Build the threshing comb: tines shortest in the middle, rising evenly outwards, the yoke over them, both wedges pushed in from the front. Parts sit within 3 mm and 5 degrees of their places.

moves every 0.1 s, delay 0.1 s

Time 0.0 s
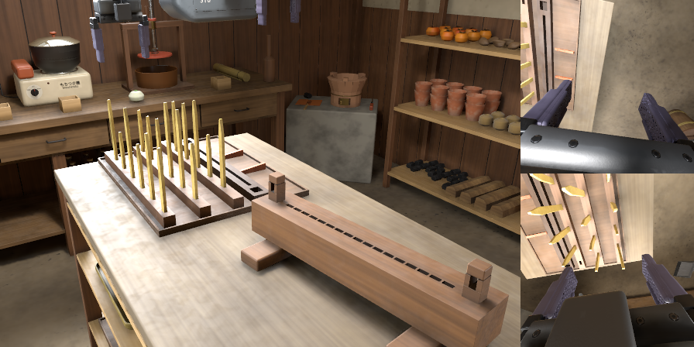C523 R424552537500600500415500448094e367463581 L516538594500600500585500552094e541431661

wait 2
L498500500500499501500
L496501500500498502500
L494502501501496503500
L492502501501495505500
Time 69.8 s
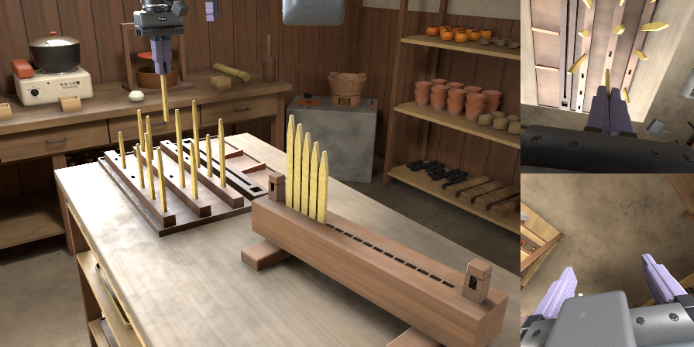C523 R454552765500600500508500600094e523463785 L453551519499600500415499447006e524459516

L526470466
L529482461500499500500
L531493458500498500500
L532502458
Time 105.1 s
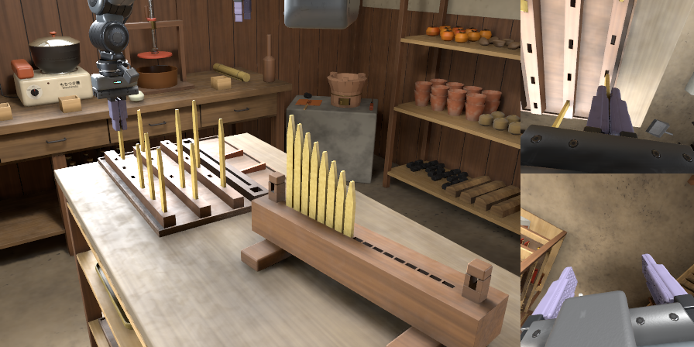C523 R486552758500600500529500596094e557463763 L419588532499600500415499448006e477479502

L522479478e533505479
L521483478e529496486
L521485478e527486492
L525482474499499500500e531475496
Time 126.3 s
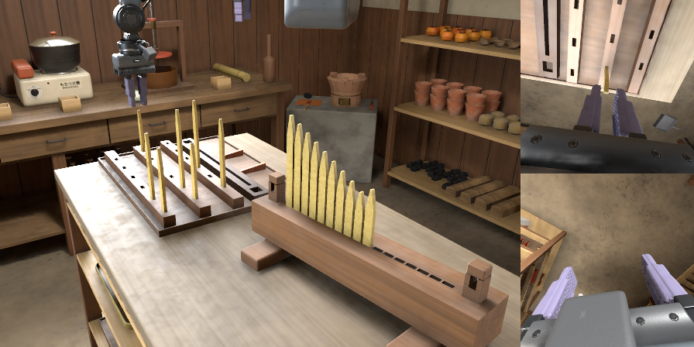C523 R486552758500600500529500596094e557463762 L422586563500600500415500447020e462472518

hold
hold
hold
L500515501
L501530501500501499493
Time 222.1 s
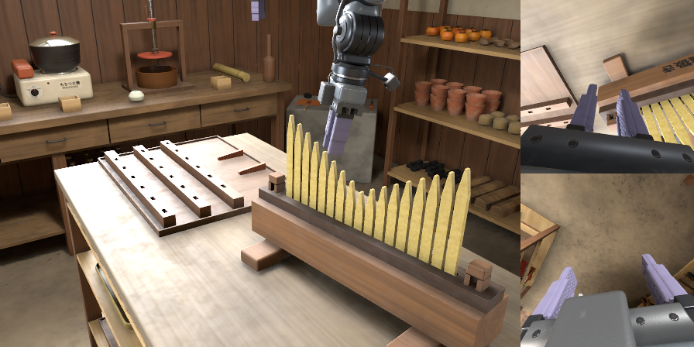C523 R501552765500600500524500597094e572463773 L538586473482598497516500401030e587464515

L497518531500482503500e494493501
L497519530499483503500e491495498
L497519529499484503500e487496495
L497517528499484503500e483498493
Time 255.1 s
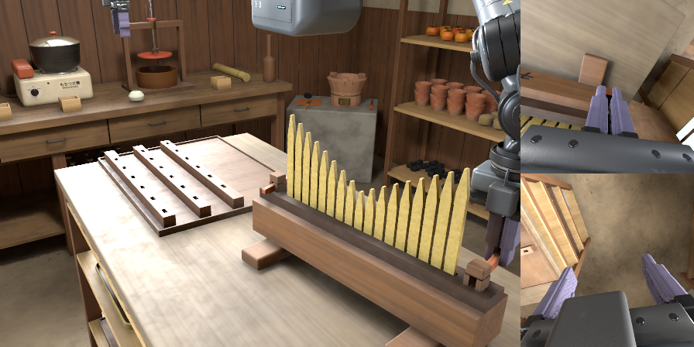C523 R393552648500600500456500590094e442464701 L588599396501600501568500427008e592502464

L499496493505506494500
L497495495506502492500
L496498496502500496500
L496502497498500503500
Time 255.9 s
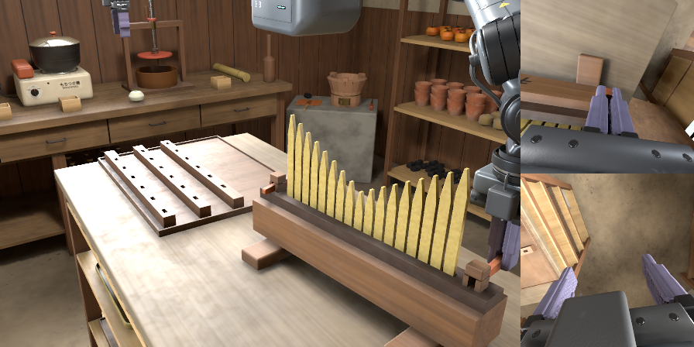C523 R394552649500600500456500590094e442464701 L587599394501600500564500423008e590502462

L497500499500500501500
hold
hold
hold
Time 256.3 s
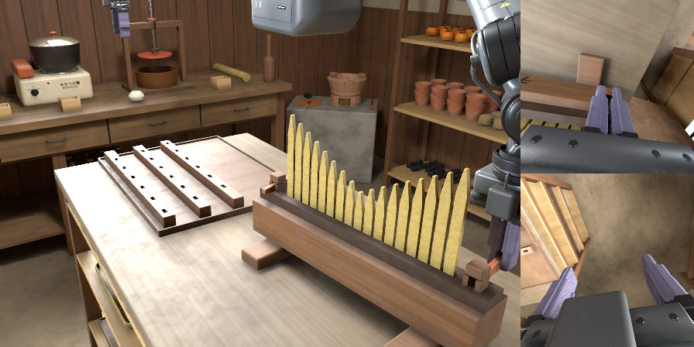C523 R393552648500600500456500590094e442464701 L587599394501600501564500423008e590502462

hold
hold
L498498498502501498500
L499495498504501495500
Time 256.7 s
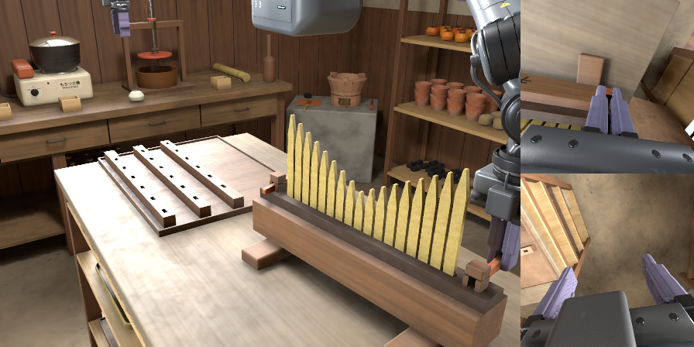C523 R393552649500600500456500590094e442464701 L587598394504600503564500423008e589503461

L499494497505501493500
L499495498504500494500
L498500498500500500500
L498503498496500505500
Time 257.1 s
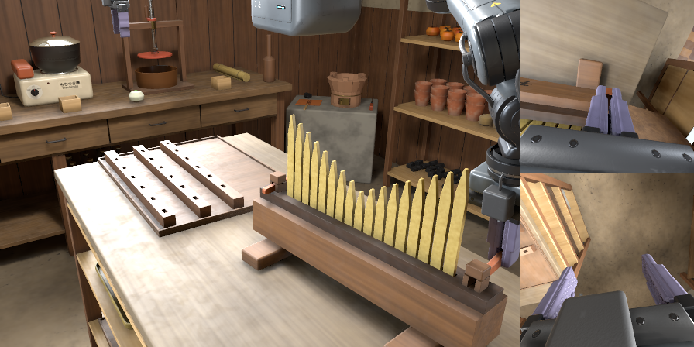C523 R393552648500600500456500590094e442464701 L587597393509599507563500422008e582506458

L499505498494500507500
L499504499495500506500
L498501499499499501500
L498497499503499496500
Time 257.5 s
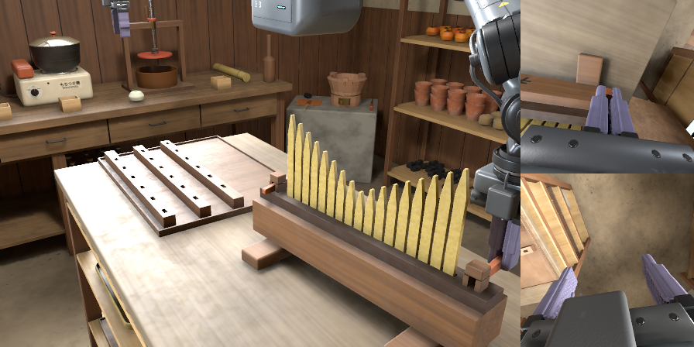C523 R393552649500600500456500590094e442464701 L587598393504600503563500423008e588503461

L498496497505500493500
L498496498505500494500
L499500498500500499500
L499503499496500504500
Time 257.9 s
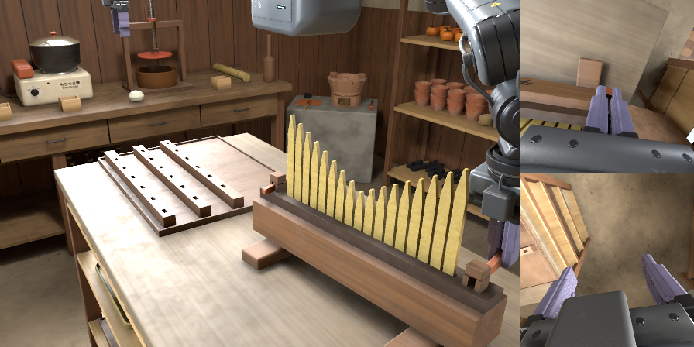C523 R393552648500600500456500590094e442464701 L587597393508599506563499422008e581506458

L499505499494500507500
L499504499495500507500
L499501499500500501500
L499497499504499495500
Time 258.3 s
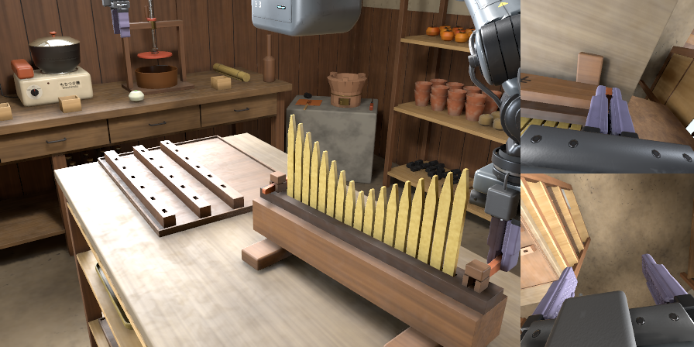C523 R393552649500600500456500590094e442464701 L587598393504600503563500422008e588503461

L499496498505499493500
L499497499504500494500
L499500498500500499500
L499503499497500504500
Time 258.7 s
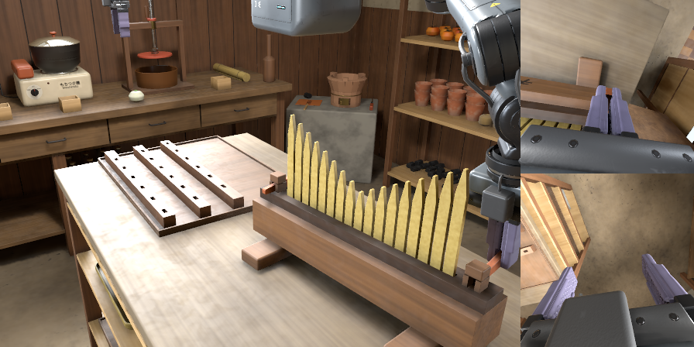C523 R393552648500600500456500590094e442464701 L587597393508600506563500422008e581506458

L499504498495500507500
L499504499495499506500e519484509
L499501499498499501500
L499497498503500496500
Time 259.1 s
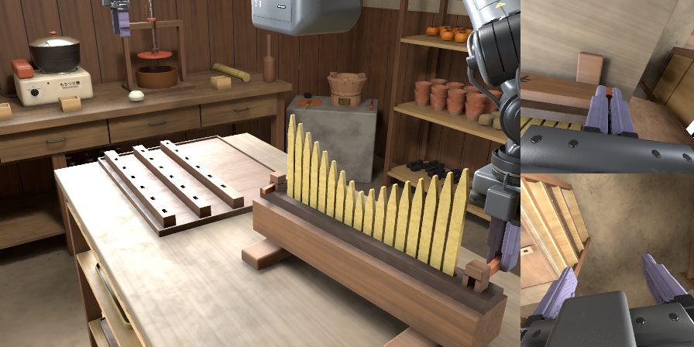C523 R393552649500600500456500590094e442463701 L587598393502600501563500423008e588501461

L499495497505500493500
L498496498505499493500
L499500498500499499500
L499504498496500505500
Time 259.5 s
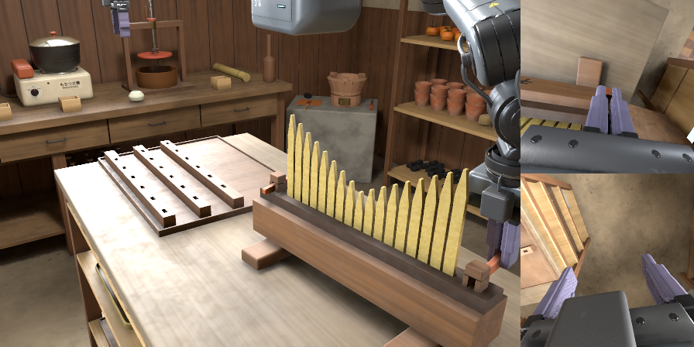C523 R393552648500600500456500590094e442463701 L586597392509599507563499423008e580506458

L500504499494500507500
L499504500495499506500
L499502501497499504500
hold
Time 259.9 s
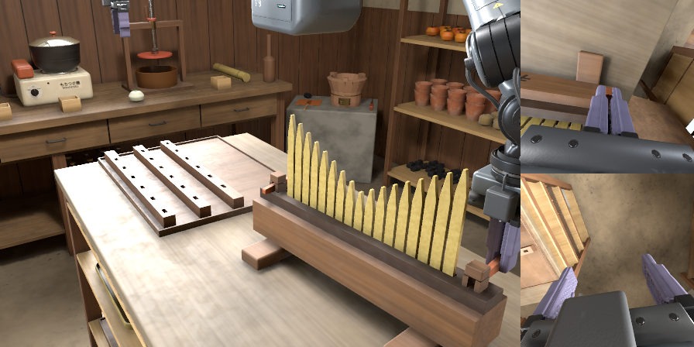C523 R393552648500600500456500590094e442463701 L586599392501600500564499423008e589500462

L499500500
hold
hold
hold
L500500500500500500516
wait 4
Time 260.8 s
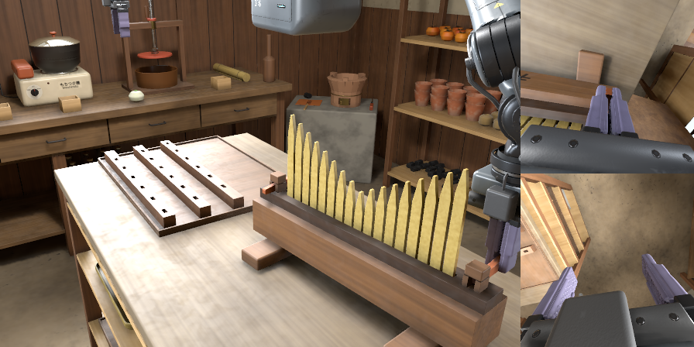C523 R393552648500600500456500590094e442463701 L586599393500600500564499423009e589500462

hold
L500499500500502500540
L499495499499508501540
L499491498498515501540
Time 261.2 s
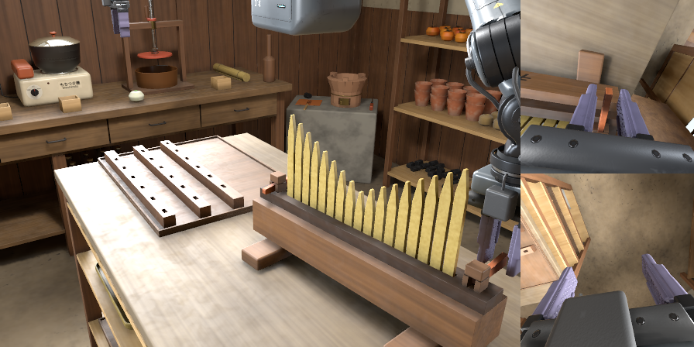C523 R393552648500600500456500590094e442463701 L586599392500600499561499421045e589499462

L499490497498518501540
L498491496498519502530e502491502
L498492497498519502500
L498493497498519502500
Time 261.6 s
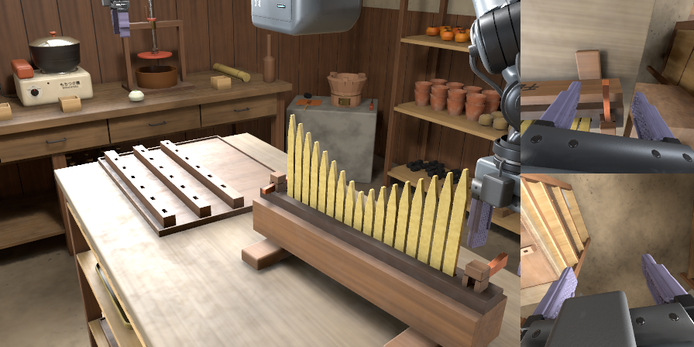C523 R393552648500600500456500590094e442463701 L585594391497600496537498407086e591495463

L497493497499518502500
L498493497499518502500
L498495497498518502500
L499496498498518502500
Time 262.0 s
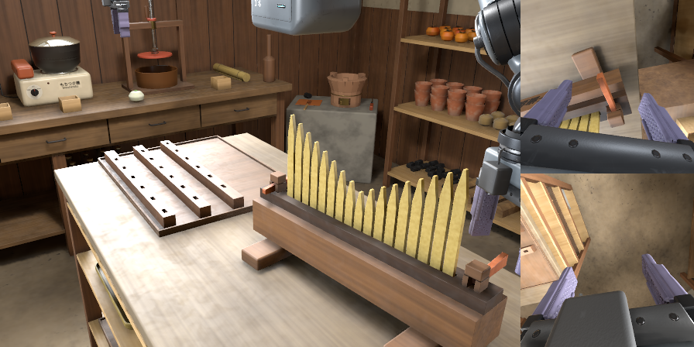C523 R393552648500600500456500590094e442463701 L584591390493600496510496401094e591494464

L497496498499518503500
L497495497499519503500
L497496498499519503500
L498497498500518503500
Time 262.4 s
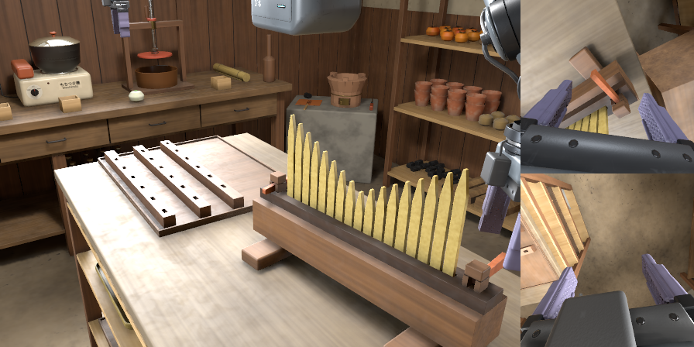C523 R393552648500600500456500590094e442463701 L583589389487599497477494403094e590493463

L498498498500518502500
L498499498500518502500
L498499498500517503500
L497499498500517503500
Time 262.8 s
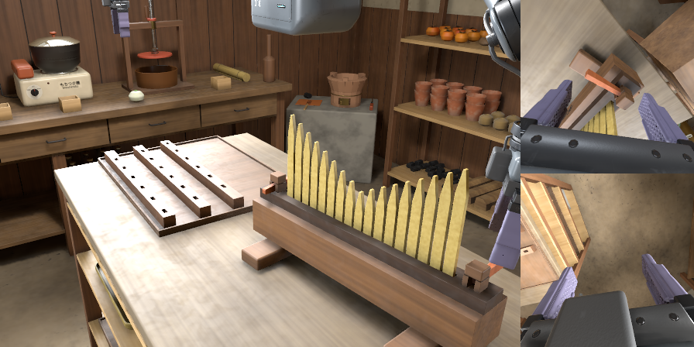C523 R393552648500600500456500590094e442463701 L582588388483599500455493411094e585496460

L498500498500515502500
L499502499500513502500
L500502499500512502500
L499503498501514502500
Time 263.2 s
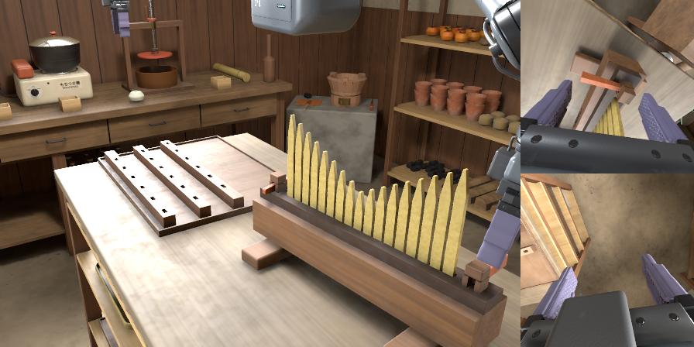C523 R393552648500600500456500590094e442463701 L581589387480598504436490424094e581496458

L498506498501516502500e489495496
L499506500501512501500
L501502501500505500500
L501500500500501500500
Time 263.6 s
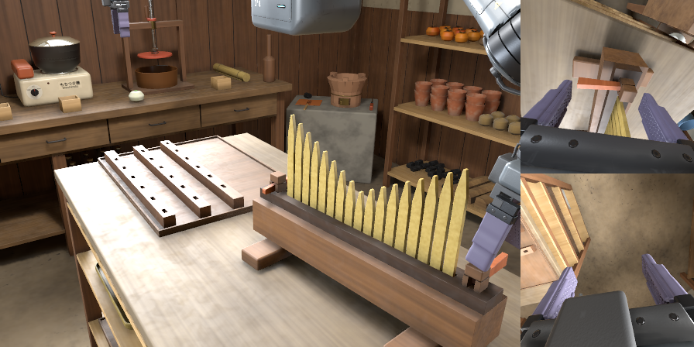C523 R393552648500600500456500590094e442463701 L581590387479597510423490437094e578495457

hold
hold
L499508499
L499515499
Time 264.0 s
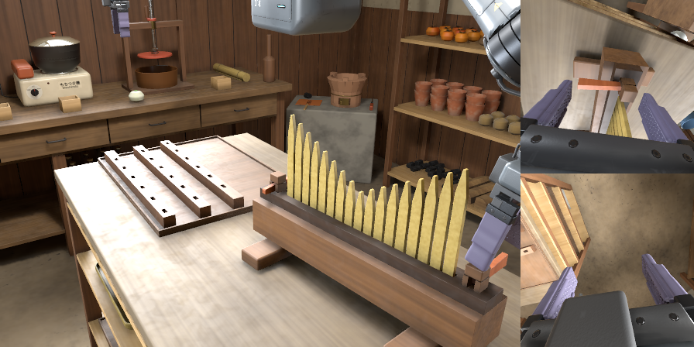C523 R393552648500600500456500590094e442463701 L581591387479597510423490437094e577496457

L499515500
L499510498
L500507498
L500505500
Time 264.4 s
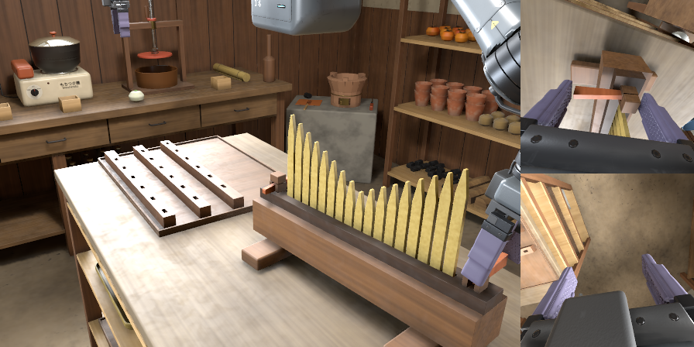C523 R393552648500600500456500590094e442463701 L580596386479597510423490437094e576499456

hold
hold
L500500500499500500492
hold
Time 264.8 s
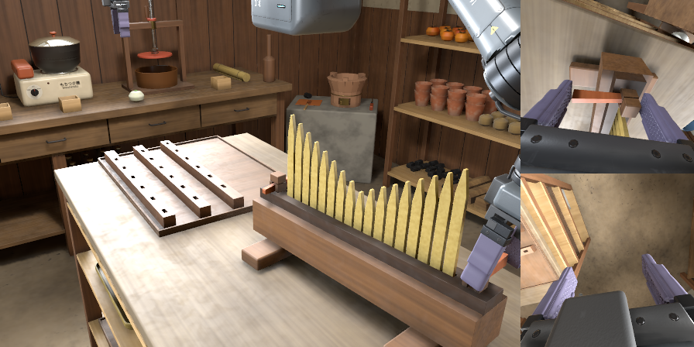C523 R393552648500600500456500590094e442463701 L580597386479597510423490437094e577499456

hold
hold
L499499499500500500488
L498499498
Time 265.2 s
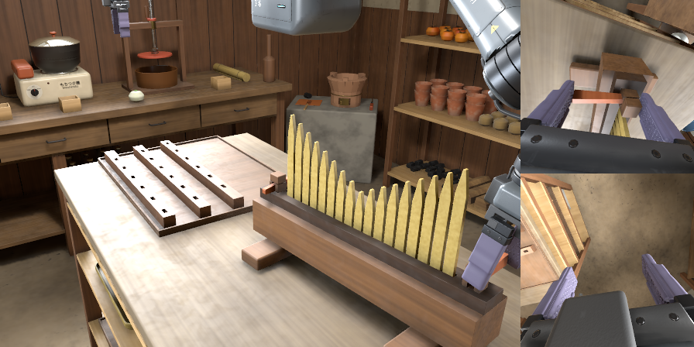C523 R393552648500600500456500590094e442463701 L580597386480597509423490437082e576499456

L498500498500500501487
L496500497
L497500497500500501486
L496500496
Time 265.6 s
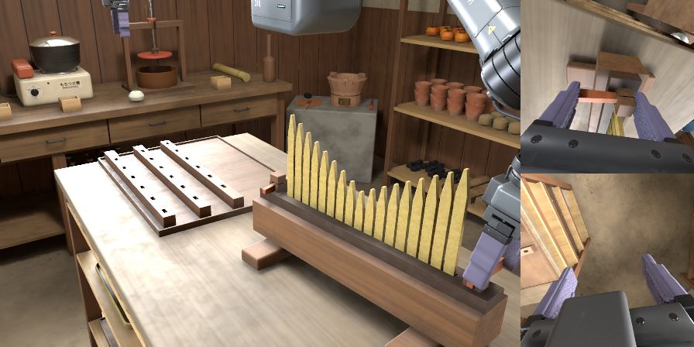C523 R393552648500600500456500590094e442463701 L579597385479597510423490437065e575499456

L497500497500500500486
L496500496
L497500498
L497500498
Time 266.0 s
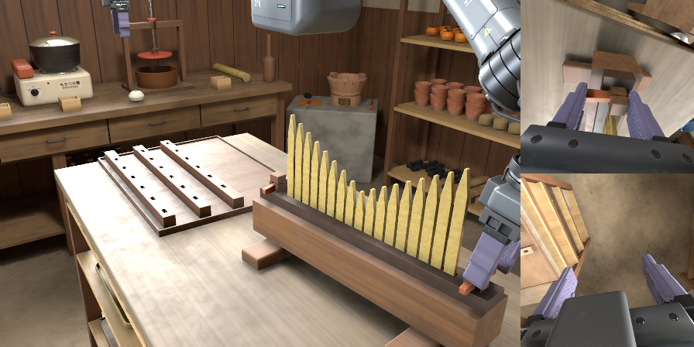C523 R393552648500600500456500590094e442463701 L578597384480597510423491437055e574500455

hold
hold
L498500498499501501507
hold
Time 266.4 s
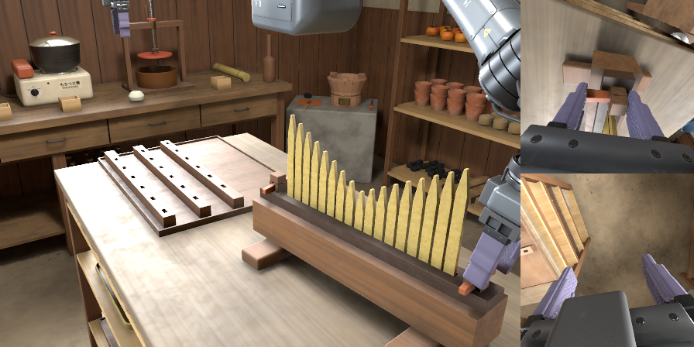C523 R393552648500600500456500590094e442463701 L578597384480597510423491437054e574500455

L498500498499500501500
hold
hold
hold
